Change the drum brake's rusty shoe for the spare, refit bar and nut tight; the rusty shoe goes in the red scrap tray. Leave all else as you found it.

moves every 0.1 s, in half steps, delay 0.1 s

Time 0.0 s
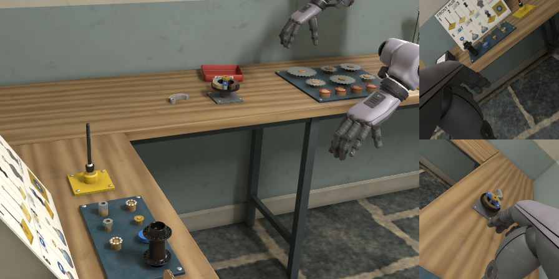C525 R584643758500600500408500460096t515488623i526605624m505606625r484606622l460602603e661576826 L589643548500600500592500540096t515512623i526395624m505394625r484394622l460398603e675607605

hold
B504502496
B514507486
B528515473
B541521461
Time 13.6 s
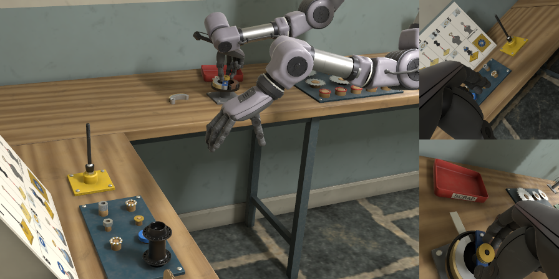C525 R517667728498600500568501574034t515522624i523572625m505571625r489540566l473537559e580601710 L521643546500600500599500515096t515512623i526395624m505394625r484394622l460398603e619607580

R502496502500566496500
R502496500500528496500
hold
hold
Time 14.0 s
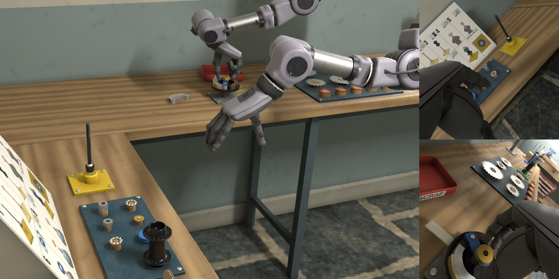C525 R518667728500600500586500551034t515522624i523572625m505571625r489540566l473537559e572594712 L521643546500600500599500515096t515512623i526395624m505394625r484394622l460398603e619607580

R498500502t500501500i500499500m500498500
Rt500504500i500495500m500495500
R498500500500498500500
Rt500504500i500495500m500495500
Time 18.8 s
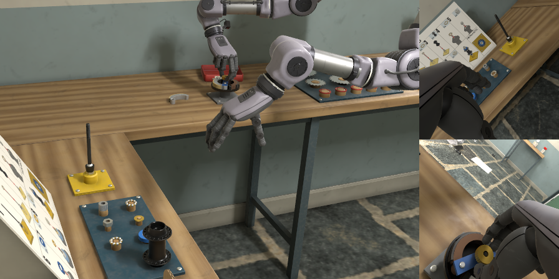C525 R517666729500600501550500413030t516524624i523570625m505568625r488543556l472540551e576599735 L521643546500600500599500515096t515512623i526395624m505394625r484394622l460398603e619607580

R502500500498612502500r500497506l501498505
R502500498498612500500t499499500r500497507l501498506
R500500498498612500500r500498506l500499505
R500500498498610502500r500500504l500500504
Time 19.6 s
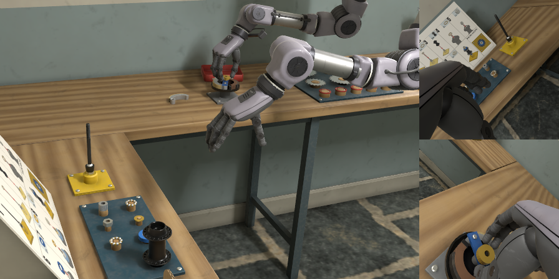C525 R518667729501600500414501450033t515523624i523571625m505571625r489540565l473538559e616618744 L521643547500600500599500515096t515512623i526395624m505394625r484394622l460398603e619607580

R500500498502610502500
R498500498502612502500
R500500496502612502500
R498498496502610500500
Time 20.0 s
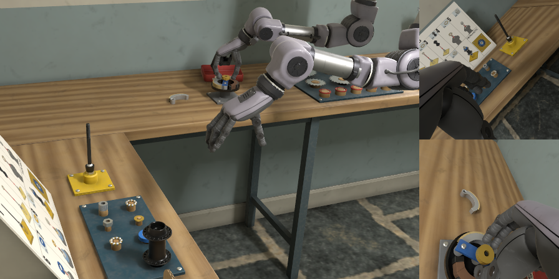C525 R518667728501600499403501525033t515523624i523571625m505571625r489540566l473538559e622621725 L521643546500600500599500515096t515512623i526395624m505394625r484394622l460398603e619607580

R498498498502612500500
R496498498504610500500
R498500498504612500500
R498498498502612500500
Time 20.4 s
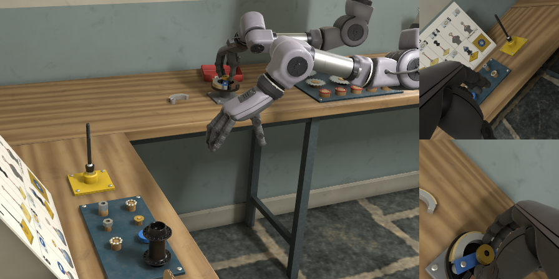C525 R518667728500600499448501586033t515523624i523571625m505571625r489540566l473538559e614618712 L521643546500600500599500515096t515512623i526395624m505394625r484394622l460398603e619607580

R498498500502612500500
R498498500502610498500
R498498500502612498500
R498498500502610498500
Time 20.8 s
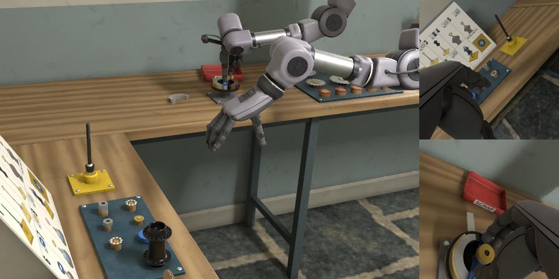C525 R518667728499600499525501597033t515523624i523571625m505571625r489540566l473538559e595610708 L521643546500600500599500515096t515512623i526395624m505394625r484394622l460398603e619607580

R498498502500610498500
R500496502500604498500
R500496502500566498500
R502498500500528498500
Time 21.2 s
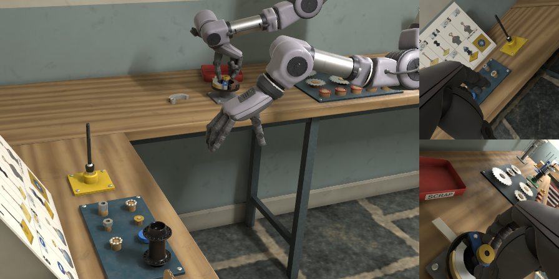C525 R517666728499600500583500555033t515523624i523571625m505571625r489540566l473538559e575597711 L521643547500600500599500515096t515512623i526395624m505394625r484394622l460398603e619607580

hold
hold
Ri500499500m500499500
R498500500t500504500i500496500m500495500
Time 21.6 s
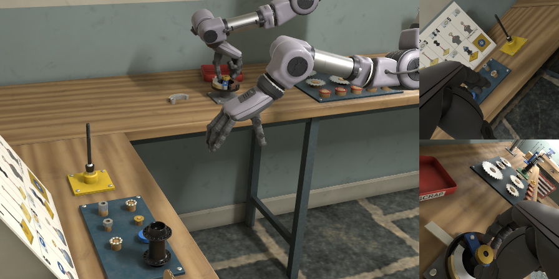C525 R517666728500600500586500551033t515523624i523571625m505571625r489540566l473538559e572594712 L521643546500600500599500515096t515512623i526395624m505394625r484394622l460398603e619607580

R500500500500498500500
Ri500496500m500495500
R500500498500498500500t500503500i500496500m500495500
R498500498500494500500i500495500m500495500
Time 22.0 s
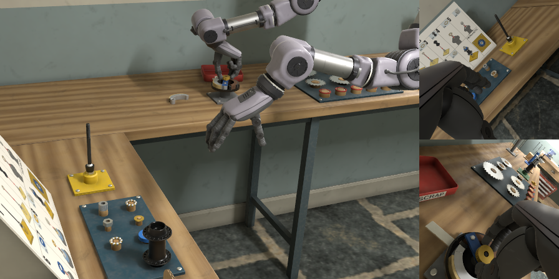C525 R517666728500600500586500551025t515526624i522567625m505566625r489540566l473538559e572594712 L521643546500600500599500515096t515512623i526395624m505394625r484394622l460398603e619607580

R498500498500476500500t500500501i500501500m500500499
R498500498500452500500t500505499i500497499m500497498r500500499
R498500498500424502500t501512497i499493498m500494497r500500497l500500497
R498500500500402502500t501517495i499489497m500491497
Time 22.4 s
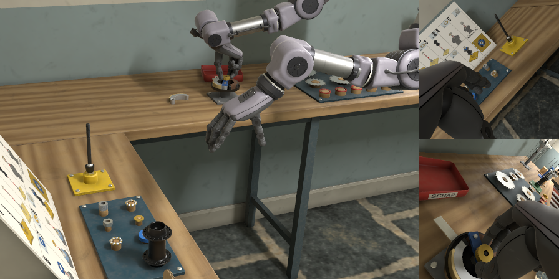C525 R517666728500600500565500576022t515529624i522567625m505565625r489540565l473538559e579600710 L521643546500600500599500515096t515512623i526395624m505394625r484394622l460398603e619607580

R500500500500392502500r500500497
R498500500500388500500i499489497m500490497r500500497l500500498
R498500500500392500500t502516495l500500498
R498500498500390502500r500500497l500500498
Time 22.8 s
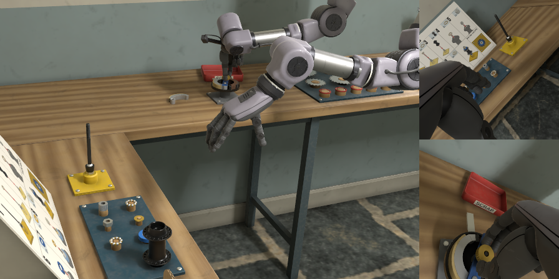C525 R518666728501600499504501600020t515529624i522565625m505564625r489540561l473538556e595610708 L521643546500600500599500515096t515512623i526395624m505394625r484394622l460398603e619607580

R500500498500388502500l500501498
R500500498500390502500i499491498r500501497l500501498
R500500498500388502500
R500500498498390502500r500501498l500501498
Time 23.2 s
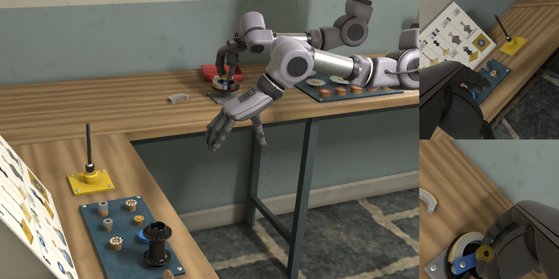C525 R518666728501600500425500567020t515529624i522565626m505564625r488541558l473539553e618619714 L521643547500600500599500515096t515512623i526395624m505394625r484394622l460398603e619607580

R500500498498390500500
R498500500500390500500
R498500498500390500500r500501499l500501499
R500500498498390500500
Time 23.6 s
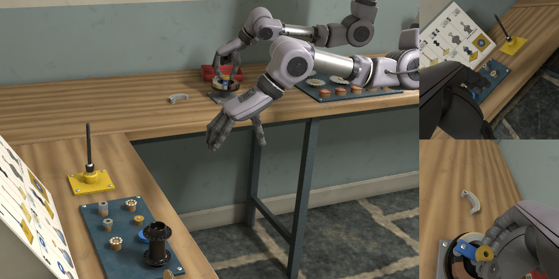C525 R518666729500600501400500504020t515528624i522565626m505563625r488542557l472540551e622621725 L521643547500600500599500515096t515512623i526395624m505394625r484394622l460398603e619607580

R500500498498390500500
R500500498498390500500
R500500500498390498500
R500500500498388498500
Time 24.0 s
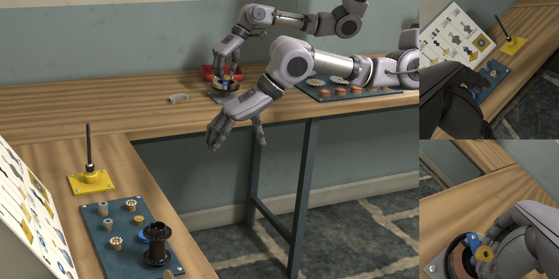C525 R518666729500600501432500427020t515528624i522565626m505563625r488543556l472540551e613617746 L521643547500600500599500515096t515512623i526395624m505394625r484394622l460398603e619607580

R500500500498388498500
R500500500500388498500
R500500500500388498500
R500500500500388498500
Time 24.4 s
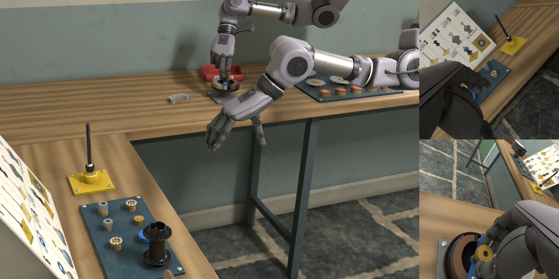C525 R517666729499600500495500400020t516528624i522565626m505563625r488543556l472540551e598611748 L521643546500600500599500515096t515512623i526395624m505394625r484394622l460398603e619607580

R500500500500390498500
R500500500502388498500
R500500500504390498500
R500498500504394498500
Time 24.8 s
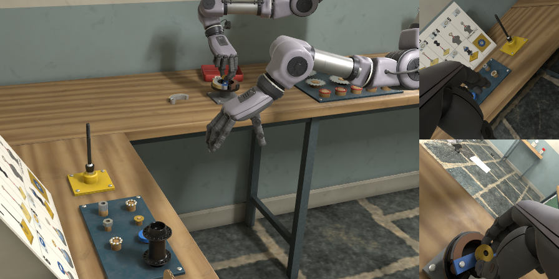C525 R517666729499600499573500431020t516529624i522566626m505563625r488543556l472540551e572596732 L521643546500600500599500515096t515512623i526395624m505394625r484394622l460398603e619607580

R500498500504430498500
R500498500504472498500
hold
hold
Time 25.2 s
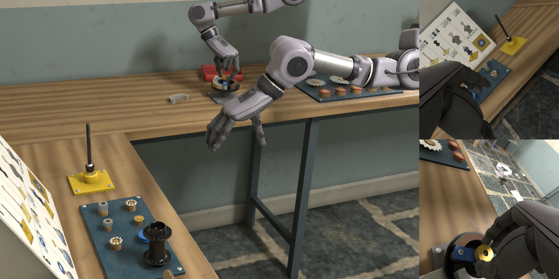C525 R517666728500600499590500457020t516529624i522566626m505563625r488543556l472540551e566589726 L521643546500600500599500515096t515512623i526395624m505394625r484394622l460398603e619607580

Rt500512497i499492498m500494498
R500500500500502500500t500504499i500497499m500498499
Rt500499500i500501500m500501500
R500500502500506500500
R500500500500524500500i500501500m500501500
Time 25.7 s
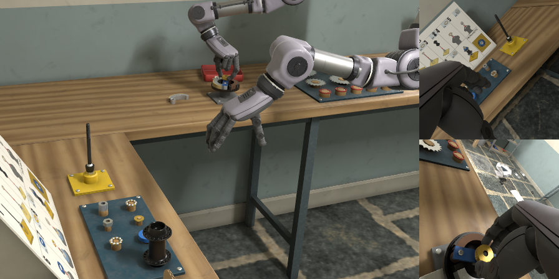C525 R517666728500600499590500456022t516528624i522567626m505564625r488543556l472540551e566589726 L521643546500600500599500515096t515512623i526395624m505394625r484394622l460398603e619607580

R500500502500548500500t500499500i500501500
R502502502500576500500t500497500i500503500m500503500
R502502502500598500500t500495500i501505500m500506500r500499503l500499502
R502500502500608500500t499496500i500503499r500498506l501498505
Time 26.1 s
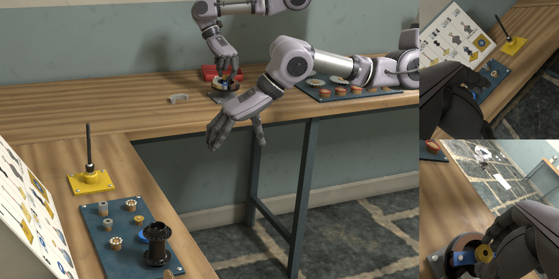C525 R517666729500600500572500430026t516526624i522569626m505566625r488543556l472540551e572596732 L521643546500600500599500515096t515512623i526395624m505394625r484394622l460398603e619607580

R502500500498612500500r500497507l501497505
R502500498498612500500r500499506l500498505
R502500498498610500500r500500504l500499504
R502500498498612500500l500500503
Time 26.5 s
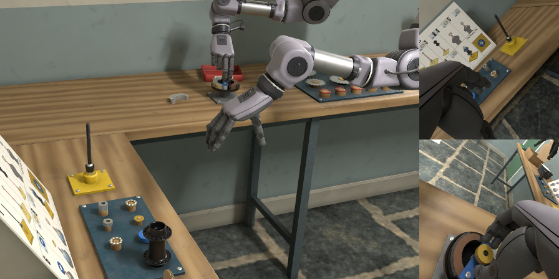C525 R517666729500600501504501400034t515523624i523572625m505571626r489540563l473537556e592609745 L521643547500600500599500515096t515512623i526395624m505394625r484394622l460398603e619607580

R502502498498610502500
R502502498498610502500r500500501
R502500498500610502500
R500500498500612502500
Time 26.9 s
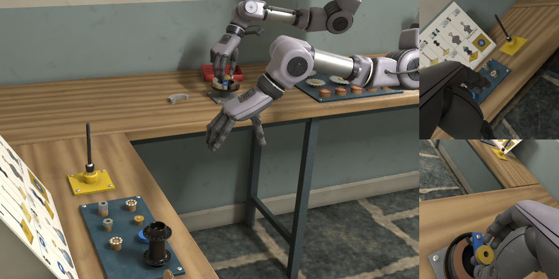C525 R518666729501600500425500433034t515522624i523572625m505571626r489540566l473537559e616618744 L521643546500600500599500515096t515512623i526395624m505394625r484394622l460398603e619607580

R500500498502612502500
R500502498502612502500
R498500498502612502500
R500500498502612500500
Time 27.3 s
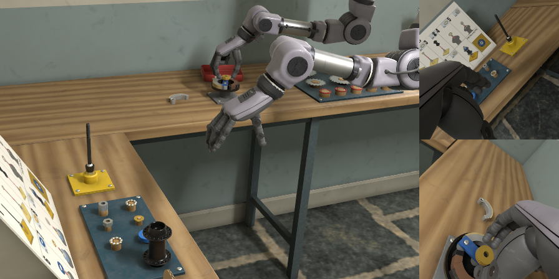C525 R518666728500600499400500506034t515522624i523572625m505571626r489540566l473537559e623621725 L521643546500600500599500515096t515512623i526395624m505394625r484394622l460398603e619607580

R500500498502612500500
R498500498504610500500
R498500498504610500500
R496498498502612500500
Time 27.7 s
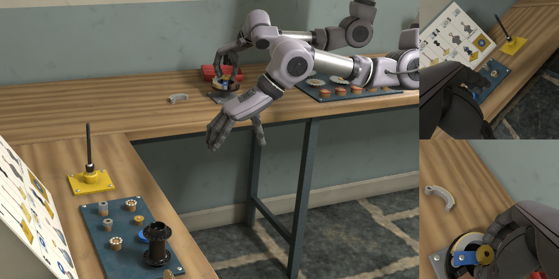C525 R518666728500600498426501567034t515522624i523572625m505571626r489540566l473537559e618619714 L521643546500600500599500515096t515512623i526395624m505394625r484394622l460398603e619607580

R498498498502612500500
R498498500502612498500
R498500500502612498500
R498498500502610498500
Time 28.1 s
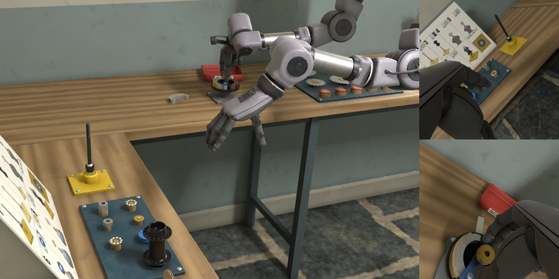C525 R517666728499600499496501600034t515522624i523572625m505571626r489540566l473537559e600613708 L521643546500600500599500515096t515512623i526395624m505394625r484394622l460398603e619607580

R500498500500610498500
R500498502500610498500
R500496502500604496500
R502496502500568496500
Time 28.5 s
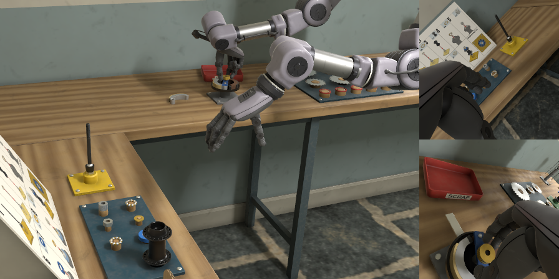C525 R517667728498600500574501568034t515522624i523572625m505571626r489540566l473537559e575597711 L521643546500600500599500515096t515512623i526395624m505394625r484394622l460398603e619607580

R502496500
hold
hold
Rt500501501m500498500
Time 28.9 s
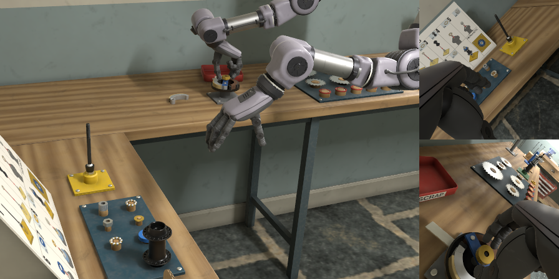C525 R517666728500600500586500551034t515522624i523572625m505571626r489540566l473537559e572594712 L521643546500600500599500515096t515512623i526395624m505394625r484394622l460398603e619607580

Rt500504501i500496501m500495500
Rt500504500i500496500m500495500
Rt500506500i500496500m500494500
R498500500500498500500t500506500i499494500m500494500
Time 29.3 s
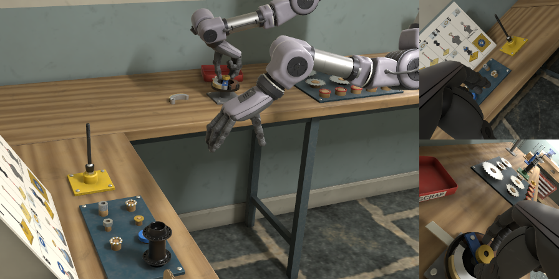C525 R517666728500600500586500551027t515526625i522568625m505567626r489540566l473537559e572594712 L521643546500600500599500515096t515512623i526395624m505394625r484394622l460398603e619607580

R498500500500494500500t500505500m500499500
R498500498500476500500t500501499i500499500m500498499
R500502498500452500500t501508497i500497498m500494497r500500499
R500502498500422500500t501515495i499493497m500490496r500500497l500500498
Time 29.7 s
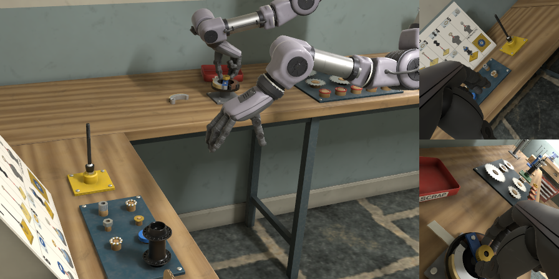C525 R517666728500600500582500557023t515528625i522567626m505566626r489540566l473537559e573595712 L521643547500600500599500515096t515512623i526395624m505394625r484394622l460398603e619607580

R500500500500402502500t501518494i499490497m500489496
R500500500500394502500r500500497l500500497
R498500500500388502500t501517495r500500497
R498500500500390500500l500500498
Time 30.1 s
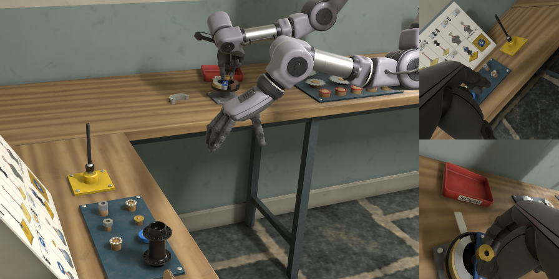C525 R517666728500600499533501594020t515530624i522566625m505565625r489540563l473537557e590607708 L521643546500600500599500515096t515512623i526395624m505394625r484394622l460398603e619607580

R500500500500388502500r500500497l500500498
R500500500500390502500
R500500500500388502500r500501497l500501498
R498500500500390500500
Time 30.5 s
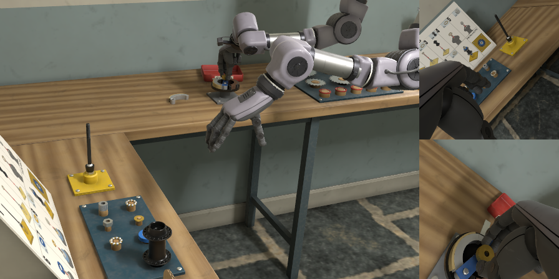C525 R518666728501600499456501590020t515529624i522566625m505564625r489540559l473537554e610616710 L521643546500600500599500515096t515512623i526395624m505394625r484394622l460398603e619607580

R498500500500390502500
R498500500500390502500r500501498l500501498
R500500500498390500500
R498500500498388500500
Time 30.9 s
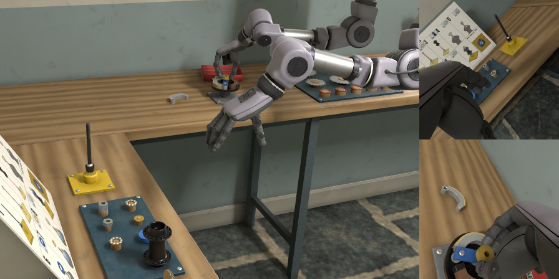C525 R518666728500600500406500534020t515529624i522565625m505564625r488542557l473539553e622620720 L521643547500600500599500515096t515512623i526395624m505394625r484394622l460398603e619607580

R498500500498390500500
R498500500498388500500t502519494i499493498r500501500l500501499
R498500500498390498500
R498500500498390498500
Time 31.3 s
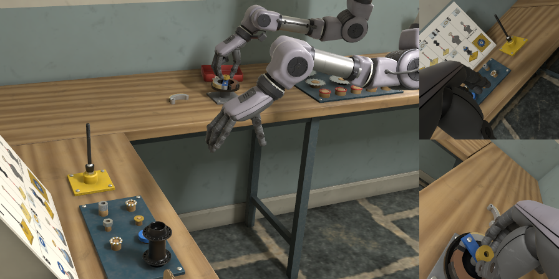C525 R518666729500600501410500457020t515529624i522565625m505564625r488542556l472539551e619619739 L521643547500600500599500515096t515512623i526395624m505394625r484394622l460398603e619607580

R498500500498388498500
R498500500498390498500
R498500500498388498500
R498500500500390498500
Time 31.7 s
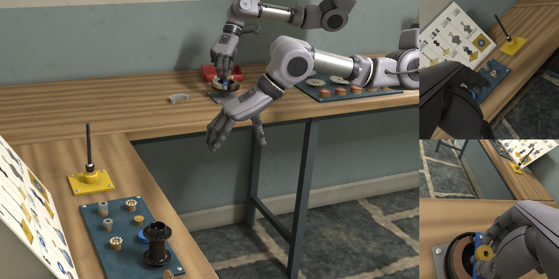C525 R518666729499600501466500406020t516529624i522565625m505563625r488543556l472540551e603613748 L521643547500600500599500515096t515512623i526395624m505394625r484394622l460398603e619607580

R498500498500388498500
R498498498500388496500
R500498498500388496500t499518495i499491498m500492497
R500498498502388498500
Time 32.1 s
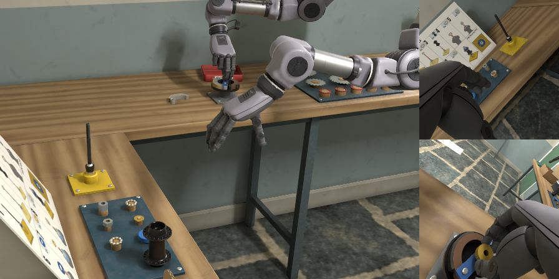C525 R517666729499600499551500414020t517530624i522566625m505564625r488543556l472540551e576599736 L521643547500600500599500515096t515512623i526395624m505394625r484394622l460398603e619607580

R500498498502396498500
R502498498502430498500
Rt498516495m500490496
R502498500504494498500
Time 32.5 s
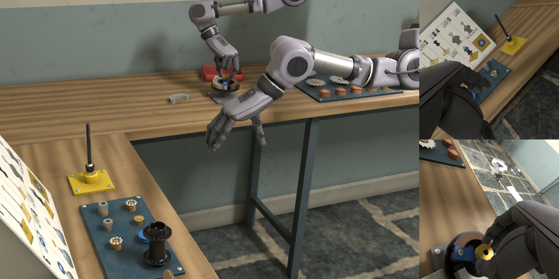C525 R517666729499600498589500455020t517531624i522567625m505564626r488543556l472540551e567590727 L521643546500600500599500515096t515512623i526395624m505394625r484394622l460398603e619607580

hold
hold
Rt500513496i500493498m500493497
R500500498500502500500t500504499i500498499m500497499
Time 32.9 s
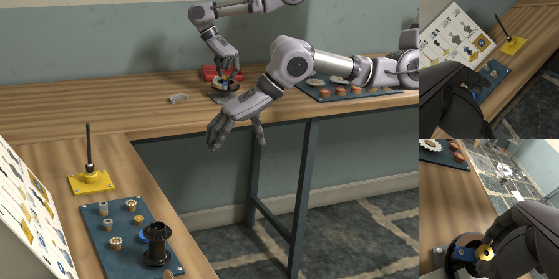C525 R517666729500600500590500457020t515530624i522566625m505564626r488543556l472540551e566589726 L521643546500600500599500515096t515512623i526395624m505394625r484394622l460398603e619607580

Rt501500500i500501500m500501500
R500500500500506500500t500499500
R500500500500524500500i500501500m500501500
R500500500500548500500t499500500i500501500m500501500
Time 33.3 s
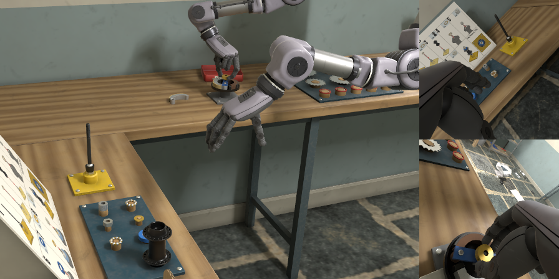C525 R517666728500600500589500455024t516528624i522568625m505566626r488543556l472540551e566590726 L521643546500600500599500515096t515512623i526395624m505394625r484394622l460398603e619607580

R502502502500576500500t499498500i500503500m500503500
R502502502500598500500t500494500i501505500m500506500r500499503l500499502
R502502502500610500500t500495500i500504500m500504500r500499505l500499504
R502500502498612500500i500501500r500499505l500499505
